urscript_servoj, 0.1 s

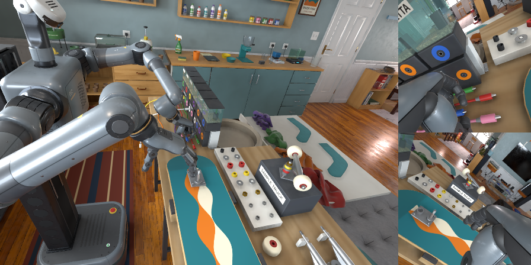R joints -20 84 49 107 -91 83 -173, 444 -421 1175, 0 0 -100, 100 0 0, 96, tips 17 -13 122, 29 106 123, 6 107 125, -18 107 121. L joints 97 34 -92 89 -117 77 -72, 570 -34 969, 4 -7 -100, -91 -42 -1, 8, tips 17 -29 108, 25 -63 109, 6 -44 75, -13 -40 67. Torso joints 665. Base. Camera 393 -826 1570, 24 79 -56, 97 -21 12
servoj([-0.3551, 1.4696, 0.8496, 1.8595, -1.5919, 1.4444, -3.0118]) # right
rq_move(0) # right
set_thumb([0.017, -0.013, 0.122]) # right
set_index([0.029, 0.106, 0.123]) # right
set_middle([0.006, 0.107, 0.125]) # right
set_ring([-0.018, 0.107, 0.121]) # right
servoj([1.6955, 0.5940, -1.6017, 1.5488, -2.0353, 1.3502, -1.2632]) # left
rq_move(235) # left
set_thumb([0.017, -0.029, 0.108]) # left
set_index([0.025, -0.063, 0.109]) # left
set_middle([0.006, -0.044, 0.075]) # left
set_ring([-0.013, -0.040, 0.067]) # left
set_torso([0.665])
set_base([0.000, 0.000, 0.0000])

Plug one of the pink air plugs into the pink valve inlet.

servoj([-0.3548, 1.4699, 0.8483, 1.8579, -1.5916, 1.4435, -3.0128]) # right
servoj([1.6753, 0.5553, -1.6155, 1.5231, -2.0572, 1.3390, -1.2396]) # left
set_index([0.025, -0.064, 0.109]) # left
set_ring([-0.013, -0.041, 0.067]) # left
set_base([0.000, 0.000, -0.0001])
